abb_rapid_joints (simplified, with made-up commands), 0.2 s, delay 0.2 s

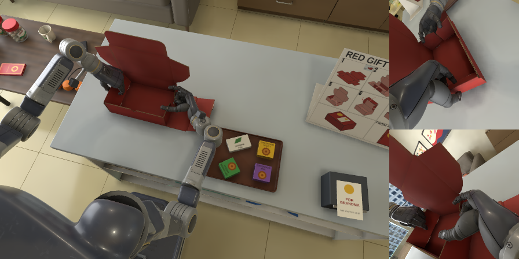R joints 43 21 -39 66 101 -59 -9, 554 -112 72, 2 99 -13, 100 -2 0, 51, tips 23 2 125, 21 92 126, 6 44 73, -10 41 65, -21 40 58. L joints 21 51 -45 66 59 -91 -62, 541 111 55, -1 16 -99, -8 98 16, 11, tips 16 -28 123, 16 -65 124, 6 -44 69, -10 -41 62, -22 -40 56. Torso joints 588. Base. Camera 99 -379 952, 37 14 -92, 26 -96 -4
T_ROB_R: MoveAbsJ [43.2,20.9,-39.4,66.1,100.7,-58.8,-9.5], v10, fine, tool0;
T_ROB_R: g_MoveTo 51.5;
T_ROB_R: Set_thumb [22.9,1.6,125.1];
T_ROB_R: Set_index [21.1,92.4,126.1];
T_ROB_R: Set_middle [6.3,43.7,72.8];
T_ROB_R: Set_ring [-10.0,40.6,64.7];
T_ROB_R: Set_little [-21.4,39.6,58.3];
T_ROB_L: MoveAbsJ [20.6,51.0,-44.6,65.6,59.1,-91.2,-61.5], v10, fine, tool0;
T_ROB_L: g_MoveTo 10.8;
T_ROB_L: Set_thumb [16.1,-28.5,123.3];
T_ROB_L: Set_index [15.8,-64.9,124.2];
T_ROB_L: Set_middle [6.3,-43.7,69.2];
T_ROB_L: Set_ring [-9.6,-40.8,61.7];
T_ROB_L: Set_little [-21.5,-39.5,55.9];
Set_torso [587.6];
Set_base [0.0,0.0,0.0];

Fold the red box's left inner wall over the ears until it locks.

T_ROB_R: MoveAbsJ [42.9,20.8,-39.4,64.8,100.7,-58.8,-9.6], v50, fine, tool0;
T_ROB_R: g_MoveTo 54.0;
T_ROB_R: Set_thumb [15.6,0.1,124.1];
T_ROB_R: Set_index [15.3,93.1,125.6];
T_ROB_R: Set_middle [6.3,43.8,72.4];
T_ROB_R: Set_ring [-10.1,40.6,64.1];
T_ROB_R: Set_little [-20.6,39.8,57.6];
T_ROB_L: MoveAbsJ [19.3,52.4,-45.7,64.0,57.7,-92.0,-61.2], v40, fine, tool0;
T_ROB_L: g_MoveTo 0.0;
T_ROB_L: Set_thumb [16.1,-41.8,120.2];
T_ROB_L: Set_index [17.7,-49.7,120.3];
T_ROB_L: Set_middle [6.3,-43.7,68.2];
T_ROB_L: Set_ring [-9.6,-41.8,59.5];
T_ROB_L: Set_little [-21.5,-40.6,55.1];
